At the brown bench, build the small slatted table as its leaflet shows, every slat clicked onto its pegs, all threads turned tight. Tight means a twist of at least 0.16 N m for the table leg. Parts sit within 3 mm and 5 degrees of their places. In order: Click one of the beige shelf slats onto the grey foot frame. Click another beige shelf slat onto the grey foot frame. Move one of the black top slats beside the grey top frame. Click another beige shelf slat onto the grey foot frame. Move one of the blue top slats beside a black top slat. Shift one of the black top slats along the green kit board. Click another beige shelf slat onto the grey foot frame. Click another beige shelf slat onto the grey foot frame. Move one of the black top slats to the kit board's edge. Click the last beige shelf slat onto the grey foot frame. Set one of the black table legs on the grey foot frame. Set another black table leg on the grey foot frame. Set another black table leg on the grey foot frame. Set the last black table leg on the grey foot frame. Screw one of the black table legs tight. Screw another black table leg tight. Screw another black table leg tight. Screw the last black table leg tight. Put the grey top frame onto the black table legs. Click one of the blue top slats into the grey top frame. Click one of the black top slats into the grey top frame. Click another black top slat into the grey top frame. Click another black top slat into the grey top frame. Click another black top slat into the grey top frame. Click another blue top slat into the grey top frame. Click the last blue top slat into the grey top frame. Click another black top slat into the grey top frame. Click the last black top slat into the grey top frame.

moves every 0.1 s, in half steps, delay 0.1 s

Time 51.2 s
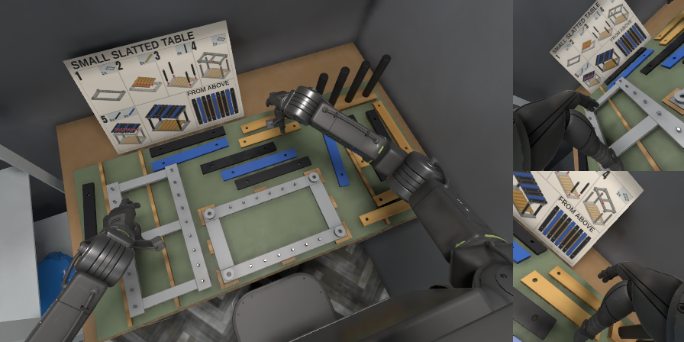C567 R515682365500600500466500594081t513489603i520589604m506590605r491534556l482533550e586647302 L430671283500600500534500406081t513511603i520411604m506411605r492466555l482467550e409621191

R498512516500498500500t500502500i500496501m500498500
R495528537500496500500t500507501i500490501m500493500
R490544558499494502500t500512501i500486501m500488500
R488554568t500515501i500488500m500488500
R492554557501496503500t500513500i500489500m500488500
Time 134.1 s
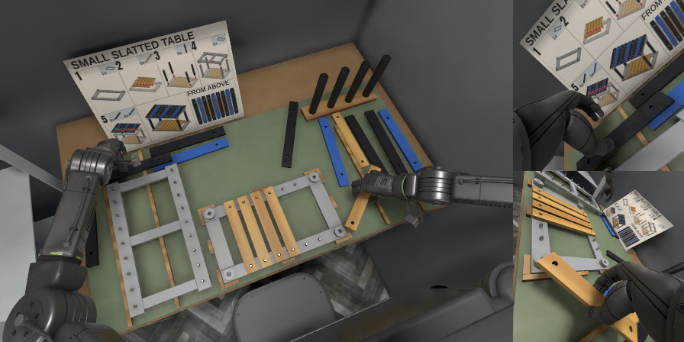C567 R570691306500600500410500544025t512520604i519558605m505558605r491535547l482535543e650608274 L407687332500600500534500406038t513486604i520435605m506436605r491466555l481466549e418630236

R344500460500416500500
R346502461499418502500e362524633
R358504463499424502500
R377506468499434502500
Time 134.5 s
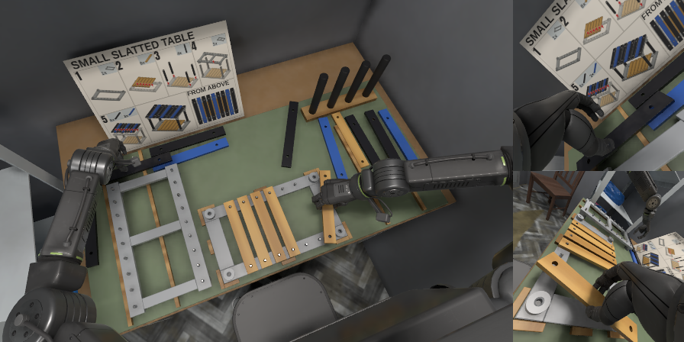C567 R544691300501600500400501498025t512520604i519558605m505558605r491535547l482535543e633614295 L407687332499600500534500406038t513486604i520435605m506436605r491466555l481466549e418630236

R413514477500452500500
R446524485500472500500
R476522491
R493514495
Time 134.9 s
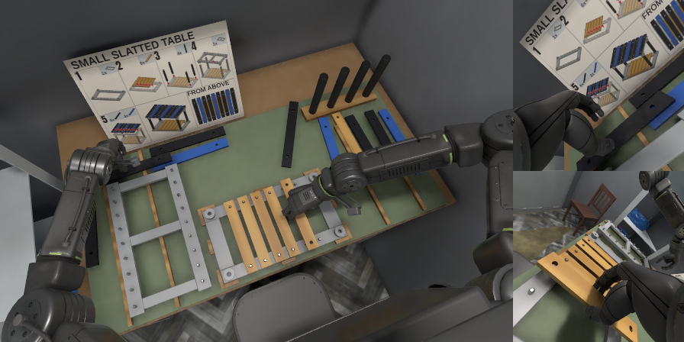C567 R527694296501600500406501467025t512520604i519558605m505558605r491535547l482535543e614616308 L407687332500600500534500406038t513486604i520435605m506436605r491466555l481466549e418630235

hold
hold
hold
R502504501501500503500
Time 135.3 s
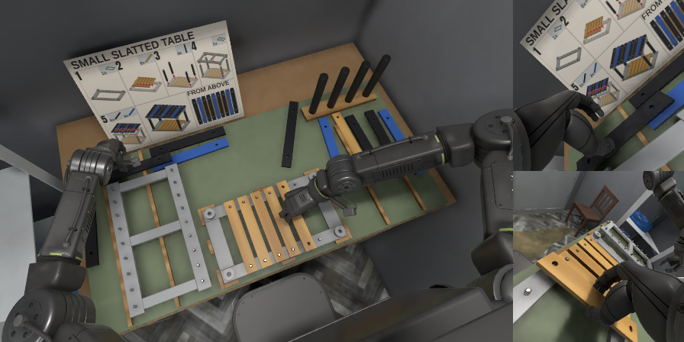C567 R526696295501600500406500465025t512520604i519558605m505558605r491535547l482535543e612617308 L407687332500600500534500406038t513486604i520435605m506436605r491466555l481466549e418630235

R501508503503502503500
R501510503
R502510501501502503500
R503510499500500506500
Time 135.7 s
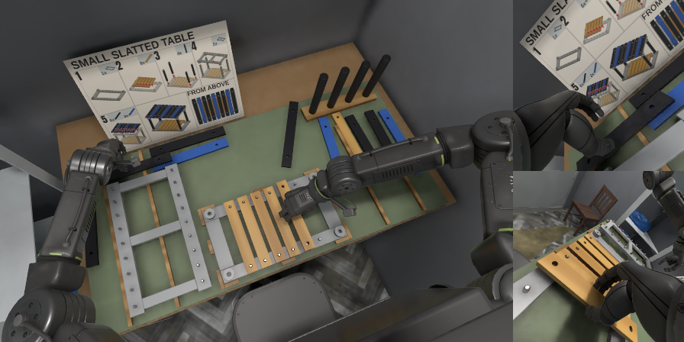C567 R526697296499600501406500466025t512520604i519558605m505558605r491535547l482535543e613618308 L407687332500600500534500406038t513486604i520435605m506436605r491466555l481466549e418630236

R503510497497500509500
R505508498495498515500
R507506498493500519500
R504504499
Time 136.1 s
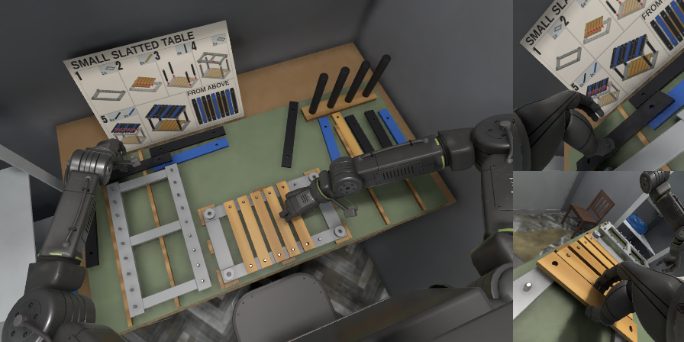C567 R526699296494600499406493466025t512520604i519558605m505558605r491535547l482535543e614619307 L407687332500600500534500406038t513486604i520435605m506436605r491466555l481466549e418630236

hold
hold
hold
hold
R501500498t500510498i500495499m500494498
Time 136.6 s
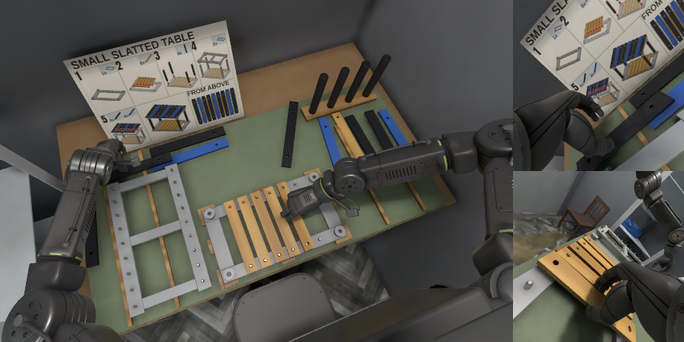C567 R526699296489599497407488466025t512520604i519558605m505558605r491535547l482535543e616621306 L407687332500600500534500406038t513486604i520435605m506436605r491466555l481466549e418630236

Rt499500500i500499500m500499500
Rt500499500i500501500m500501500
R503498499t500499500i500502500m500502500
R501490498501500498500t500499500i500502500m500502500
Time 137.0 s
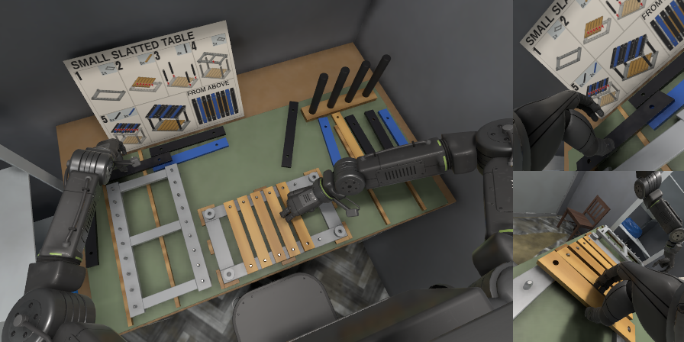C567 R526699296489599497407488466028t512518604i520559605m505559606r491535547l482535543e616621306 L407687332500600500534500406038t513486604i520435605m506436605r491466555l481466549e418630236

R501484498503500492500t500498500i500503500m500503500e488482510
R501478498505500487500t500496500i500503500m500503500e484476514
R503478499506500483500r500500503l500499503e481470517
R512484502506500479500t501498500r500499503
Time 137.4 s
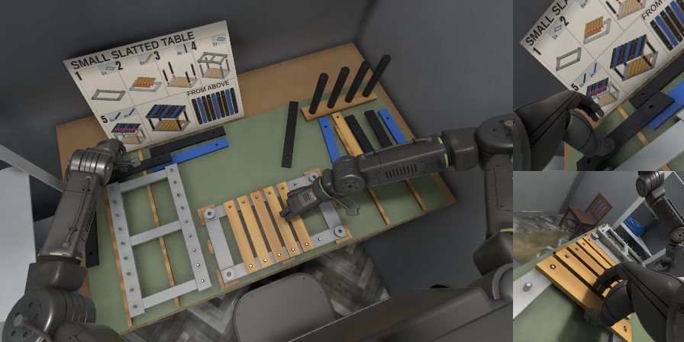C567 R527697296493600499406493466034t512516604i520563605m505563606r491535547l482535543e615618307 L407687332500600500534500406038t513486604i520435605m506436605r491466555l481466549e418630236

R519490505506500479500r500499506l501498505
R525500507506500479500l500500503
R524504509507500481500l500500501
R519510507505500487500r500500502l500500501
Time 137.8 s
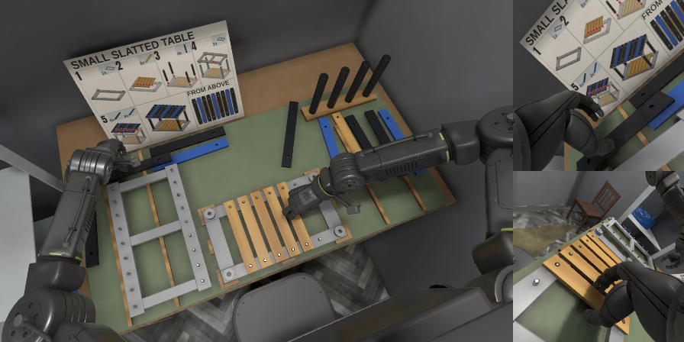C567 R530696297505600502406505466036t513515604i520563605m505563606r491534553l482534548e614615308 L407687332500600500534500406038t513486604i520435605m506436605r491466555l481466549e418630236

R512512502
R504518499r500500502
R503520499l501500501
R503522499m500501500
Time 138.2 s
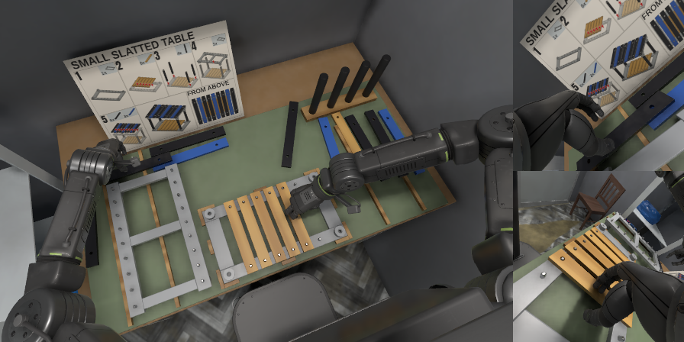C567 R531697298509600503406510466035t513515604i520562605m505562605r491534555l482533548e613614308 L407687332500600500534500406038t513486604i520435605m506436605r491466555l481466549e418630236

R504524499i500502500
Rl500499501
R506522500i501504501m500504501
hold
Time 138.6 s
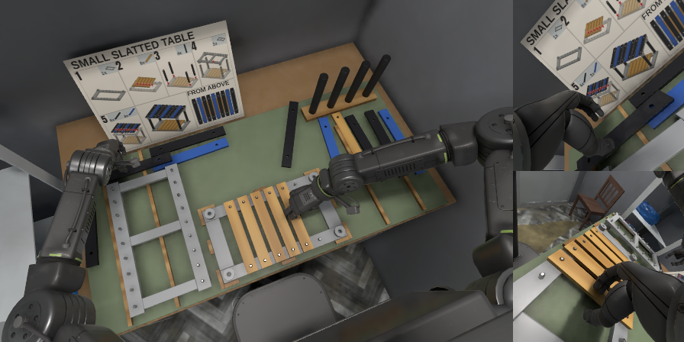C567 R531698298508600503406508466034t513515604i520561604m505561604r491534556l482533550e613615308 L407687332500600500534500406038t513486604i520435605m506436605r491466555l481466549e418630236

Ri501505502m500506502
Ri501506503
Rm500507503
R508510501t500505500i500499502m500499502
R512490502502498494500t500506500i500501501m500499501
R529476513506490496500t501513498i500496500m500495499r500500498l501501498
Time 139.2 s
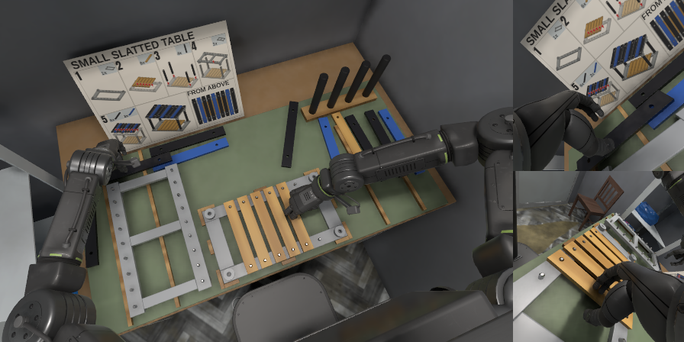C567 R531698298507600503406508467033t513516604i520561605m505561605r491534556l482533550e613615308 L407687332500600500534500406038t513486604i520435605m506436605r491466555l481466549e418630236

R561470531509478499500t501519495i499490498m500490497
R592470551512464502500t501519494i499489497m500490496r500500497l501500498
R617480564515454505500t499492502i500502501m500502502r500500501l500500501
R629488572517448506500i501506502m500506503
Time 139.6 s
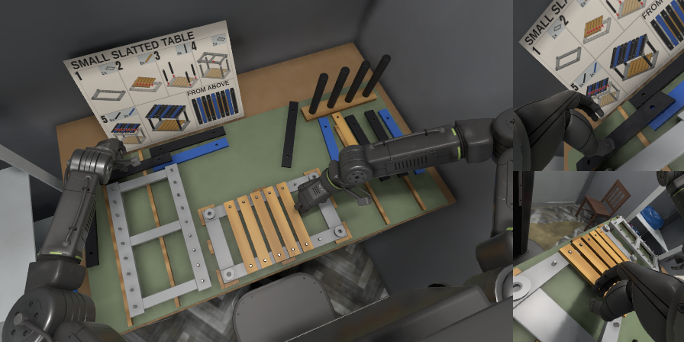C567 R539694303508599507410510458005t514535600i519552604m505553603r491534554l482533548e620611306 L407687332500600500534500406038t513486604i520435605m506436605r491466555l481466549e418630236

R636492577516446508500e573488446
R637494580516446510500l500500501e561490450
R639494580515446512500e547490458
R639494580515446512500
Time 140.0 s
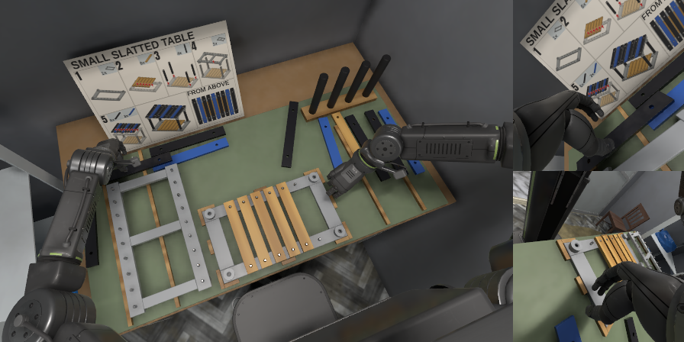C567 R560692316500598518426512434025t512521605i520558606m505558605r491534555l482533549e633609296 L407686332500600500534500406038t513486604i520435605m506436605r491466555l481466549e418630236

R639494580513444511500
R632496576512448513500
R620498569509452512500
R594506553507464509500
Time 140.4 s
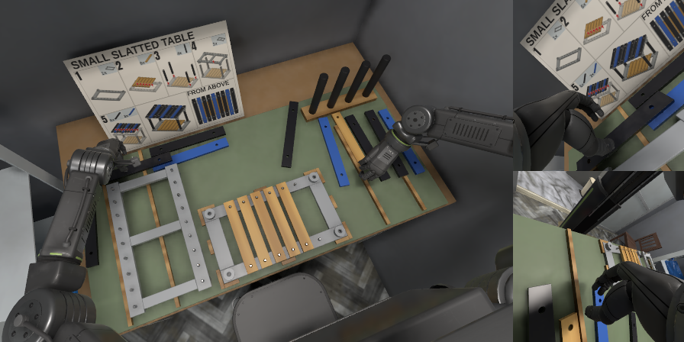C567 R582692329486596523448513415026t512520605i520558606m505558605r491534555l482533550e638609291 L407686332500600500534500406038t513486604i520435605m506436605r491466555l481466549e418630236

R562518535504476506500
R534524519504486501500
hold
R506508502503498499500
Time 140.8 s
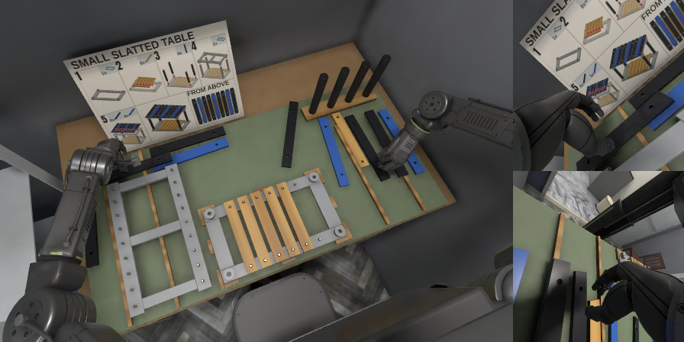C567 R595694336477595522463513408026t512520605i520558606m505558605r491534555l482533550e637611292 L407687332500600500534500406038t513486604i520435605m506436605r491466555l481466549e418630236

R501500498
hold
hold
hold
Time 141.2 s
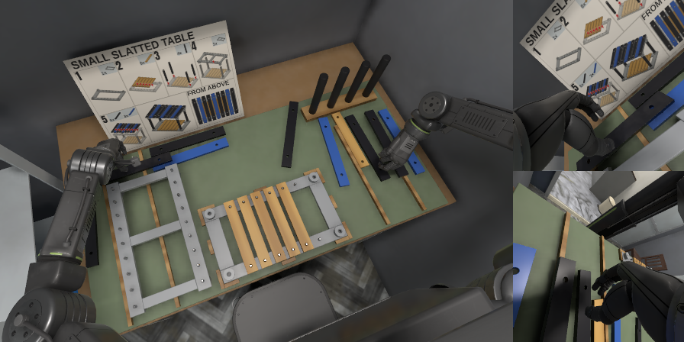C567 R595695337477595523464514408026t512520605i520558606m505558605r491534555l482533550e637611292 L407686332500600500534500406038t513486604i520435605m506436605r491466555l481466549e418630236

hold
R499512497
R499522496
R499530496
R499526497
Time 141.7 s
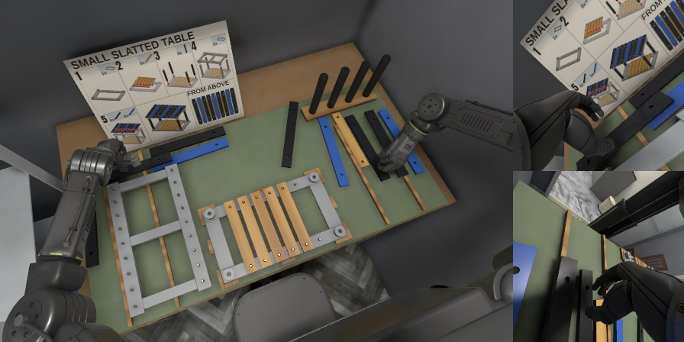C567 R595697337477595523464514408026t512520605i520558606m505558605r491534555l482533550e636612292 L407687332500600500534500406038t513486604i520435605m506436605r491466555l481466549e418630236

R499520497
R501514498
hold
R502504494
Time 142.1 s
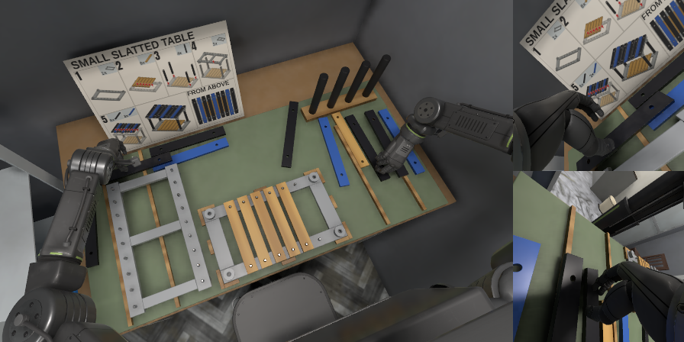C567 R595701337477595523464514408025t512520605i520558605m505558605r491534555l482533550e635613293 L407687332500600500534500406038t513486604i520435605m506436605r491466555l481466549e418630236

R501502492
R505502487
R508500477i501503500e509492493
R513500469
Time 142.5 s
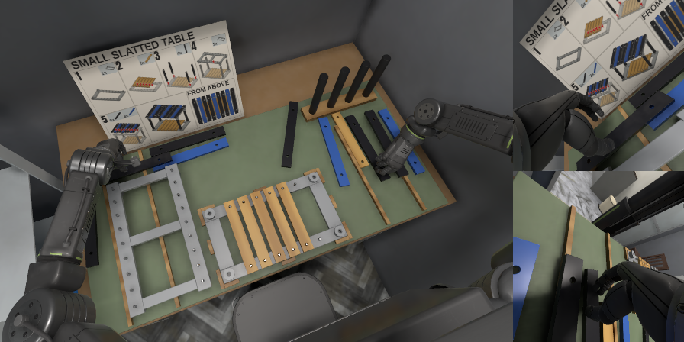C567 R595701336477595523464514408024t512520605i519555605m505558605r491534555l482533550e635613293 L407687332500600500534500406038t513486604i520435605m506436605r491466555l481466549e418630236

R514500461i501505501
R514500461i501505501
R514500461i501506501
R514500461
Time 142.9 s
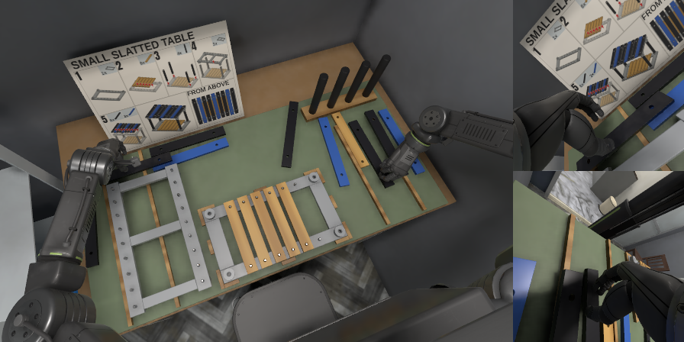C567 R598701330477595523464514408025t512520605i520556605m505558605r491534555l482533550e639612290 L407687332500600500534500406038t513486604i520435605m506436605r491466555l481466549e418630236

R514500461i501506501
R515500459
R515502459
R515502459
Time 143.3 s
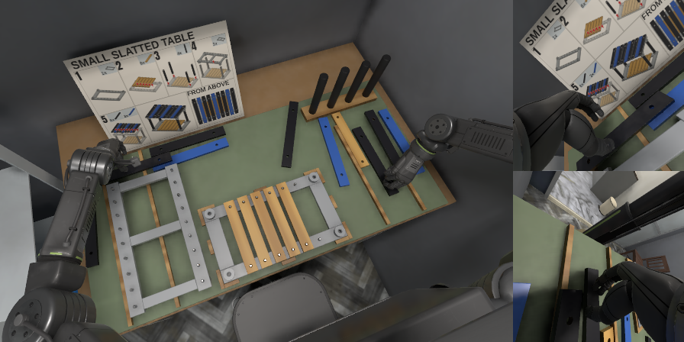C567 R600701324477595523464514408026t512520605i520558605m505558605r491534555l482533550e642611285 L407687332500600500534500406038t513486604i520435605m506436605r491466555l481466549e418630236

R514502461i501505501
R514502462i502506501
R510500472
hold
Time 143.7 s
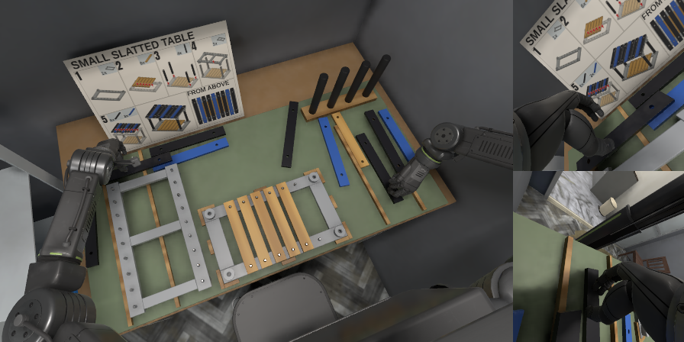C567 R602701319477595523464514408025t512520605i520557605m505558605r491534555l482533550e646609281 L407687332500600500534500406038t513486604i520435605m506436605r491466555l481466549e418630236

hold
Ri501506501
R501502496
hold
R501496496 L501494496
R501484496e498482506 L501480496e499480504
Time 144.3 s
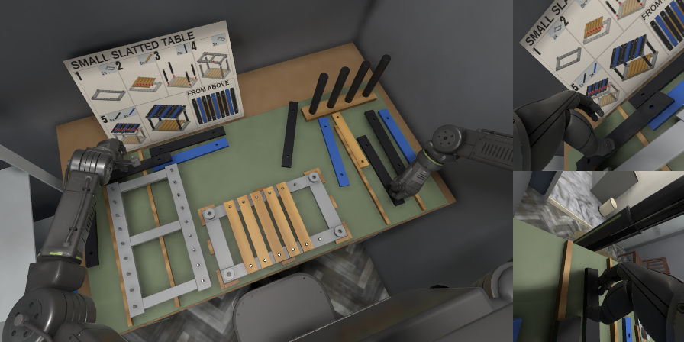C567 R602701317477595523464514408026t512520605i520558605m505558605r491534555l482533550e646609280 L407687332500600500534500406038t513486604i520435605m506436605r491466555l481466549e418630236

R501466496i501506501e499466504 L501462498e499462504
R499450497e499452504 L501448498e501450504
R499448497i499497500e497450503 L499448497e503448503
R499458497i499495499e496458505 L499460496e503458503
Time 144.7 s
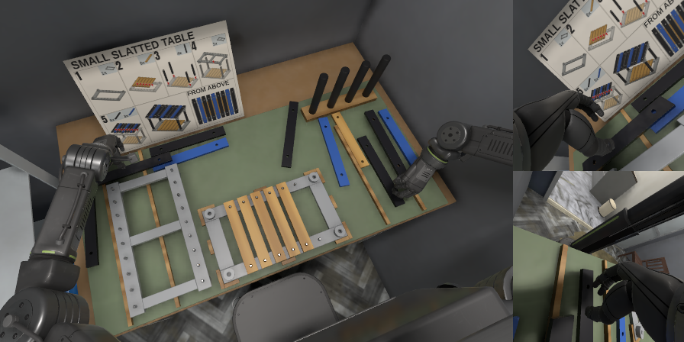C567 R603695317477595523464514408029t512520605i521564606m505558605r491534555l482533550e647605280 L407680332500600500534500406038t513486604i520435605m506436605r491466555l481466549e418625236

Re495474507
hold
Ri500499500
hold
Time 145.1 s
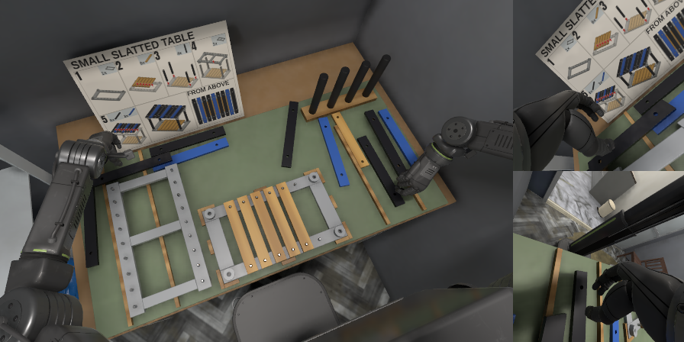C567 R602691317477595523464514408026t512520605i520559605m505558605r491534555l482533550e646599280 L407677332500600500534500406038t513486604i520435605m506436605r491466555l481466549e418619236

hold
R497496503497510497500t500499500i500501500m500501500
R491496512493522495500t500496500i500504500m500505500
R485498522488538491500
R480498531485550488500m500503500
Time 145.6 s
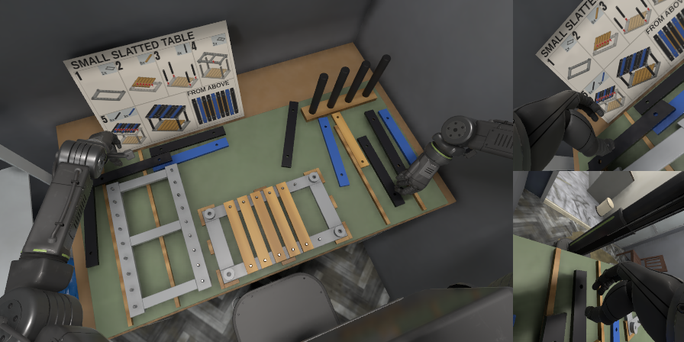C567 R602691318479595523460513409029t512519605i520560605m505560605r491534555l482533550e646599281 L407677332500600500534500406038t513486604i520435605m506436605r491466555l481466549e418619236

R476498538481560487500
R474496542479566488500
R474496544476568491500
R474498544475568493500
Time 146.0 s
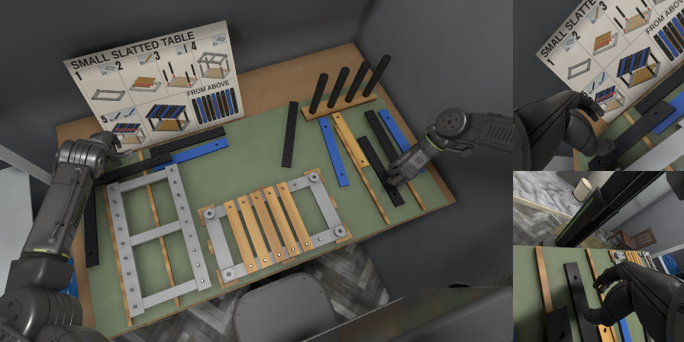C567 R599691324492598517434508425034t512516605i520563605m505563605r491534555l482533550e643601285 L407677332500600500534500406038t513486604i520435605m506436605r491466555l481466549e418619236

R477500539476562496500
R481504534482554498500
R487514525485542499500
R489522517489530500500e477512523
